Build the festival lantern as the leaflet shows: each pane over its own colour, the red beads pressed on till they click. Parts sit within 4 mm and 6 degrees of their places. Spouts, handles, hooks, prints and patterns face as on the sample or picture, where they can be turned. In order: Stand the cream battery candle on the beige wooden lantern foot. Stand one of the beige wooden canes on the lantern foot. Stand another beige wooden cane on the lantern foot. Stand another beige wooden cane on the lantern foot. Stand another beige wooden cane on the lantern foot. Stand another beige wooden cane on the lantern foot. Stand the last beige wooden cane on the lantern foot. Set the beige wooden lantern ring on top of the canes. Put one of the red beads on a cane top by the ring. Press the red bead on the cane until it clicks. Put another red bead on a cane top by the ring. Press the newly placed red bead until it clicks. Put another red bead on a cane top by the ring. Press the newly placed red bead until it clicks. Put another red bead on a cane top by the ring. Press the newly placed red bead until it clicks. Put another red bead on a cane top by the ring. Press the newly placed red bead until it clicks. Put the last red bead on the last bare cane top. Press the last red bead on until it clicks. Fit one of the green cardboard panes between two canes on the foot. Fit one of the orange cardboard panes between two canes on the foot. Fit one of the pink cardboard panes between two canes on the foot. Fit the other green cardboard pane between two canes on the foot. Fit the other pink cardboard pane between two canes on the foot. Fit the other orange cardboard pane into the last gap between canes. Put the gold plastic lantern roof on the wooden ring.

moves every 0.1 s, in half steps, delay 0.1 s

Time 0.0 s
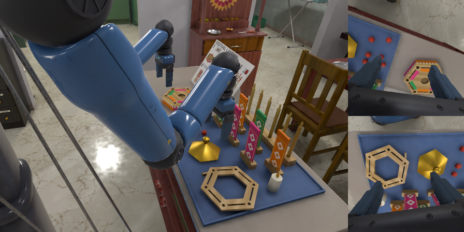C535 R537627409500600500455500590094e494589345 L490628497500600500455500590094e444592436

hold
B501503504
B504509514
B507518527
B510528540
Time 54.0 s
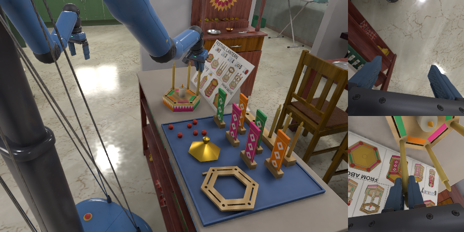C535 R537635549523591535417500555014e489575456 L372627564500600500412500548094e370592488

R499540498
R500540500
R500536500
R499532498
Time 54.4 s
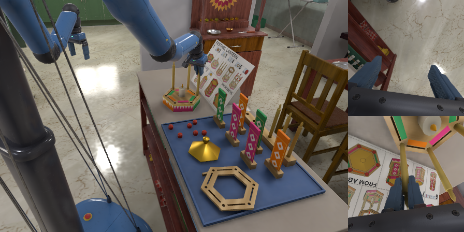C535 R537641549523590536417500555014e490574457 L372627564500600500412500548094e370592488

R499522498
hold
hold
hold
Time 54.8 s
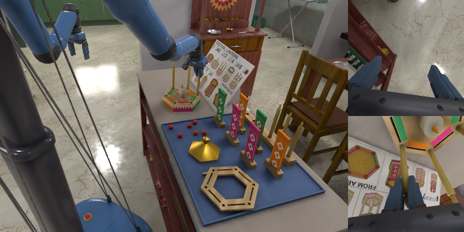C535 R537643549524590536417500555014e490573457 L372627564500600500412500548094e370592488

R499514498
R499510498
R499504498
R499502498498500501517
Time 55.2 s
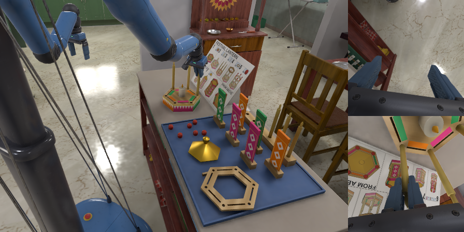C535 R537643549524590536417500555014e490574457 L372627564500600500412500548094e370592488

R499500498
hold
hold
hold
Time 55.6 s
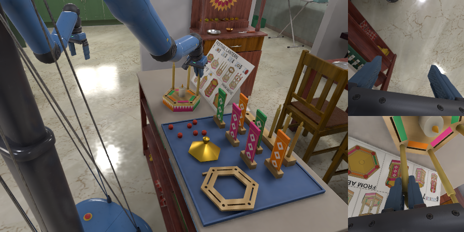C535 R537643549524590536417500555016e490574457 L372627564500600500412500548094e370592488

hold
R499496498
R496486495
R494472487
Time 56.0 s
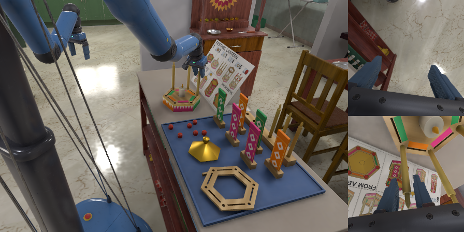C535 R537642548523591535417500555031e490574457 L372627564500600500412500548094e370592488

R490452474
R490436457500502500500
R504444436500504500500
R524460417498506501500
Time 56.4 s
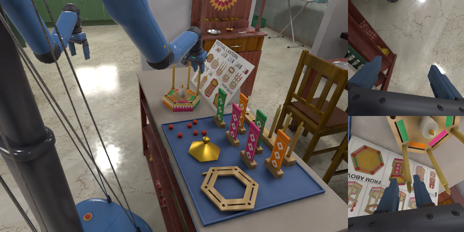C535 R535633543524591535417500556031e487580450 L372628564500600500412500548094e370592488

R540476407499508503500
R552486408499508503506
R564490412498506501500
R570492418498506501500
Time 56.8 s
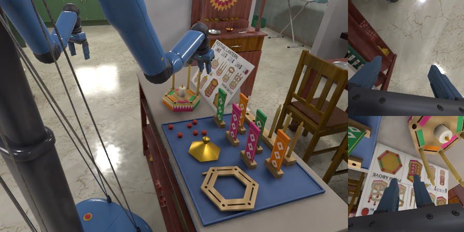C535 R543626524525591533420500560031e487588438 L372627564500600500412500548094e370592488

R571494420496506501500
R571492420498506501500
R571494420498506501500
R571494420498506501500
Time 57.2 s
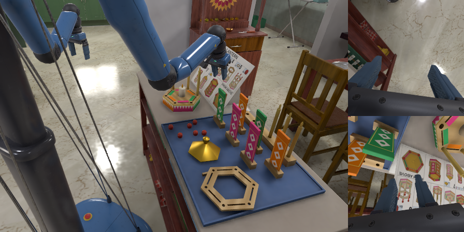C535 R558624506525592531422500563037e491589430 L372627564500600500412500548094e370592488

R571492420498506501500
R571492420496506501500
R573494420497506503500
R574496422499506503500
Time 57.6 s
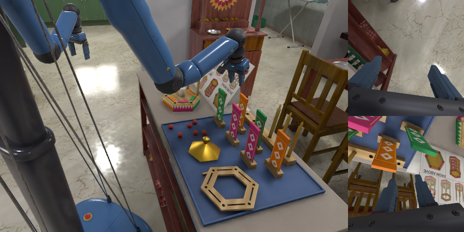C535 R574623488526592529425500567037e497589425 L372627564500600500412500548094e370592488

R574500424498506501500
R577506427498508501500
R578510429498508501500
R579514432496508501500
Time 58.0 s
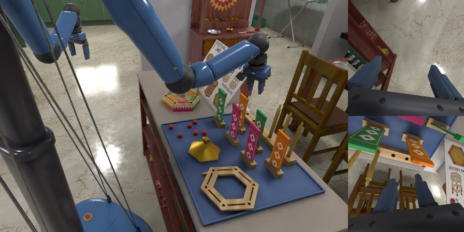C535 R591623471525593526429499570037e506586421 L372627564500600500412500548094e370592488

R573516439496508501500
R564516450498508501500
R543520471
R522522489500504500500
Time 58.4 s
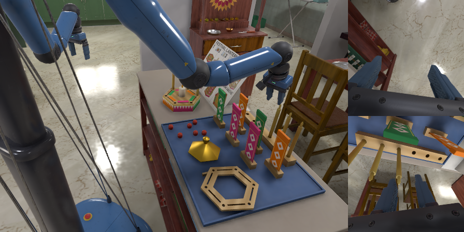C535 R605626459525594524432500574037e517579418 L372627564500600500412500548094e370592488

R508514498
hold
hold
hold
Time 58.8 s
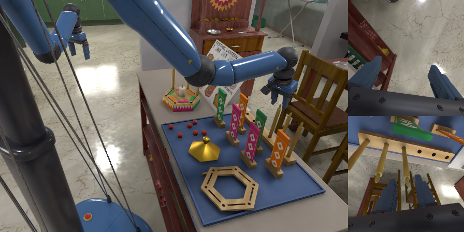C535 R610630457526594523434500575037e519577418 L372627564500600500412500548094e370592488

R501508502
R504518505
R509528510
R512538511
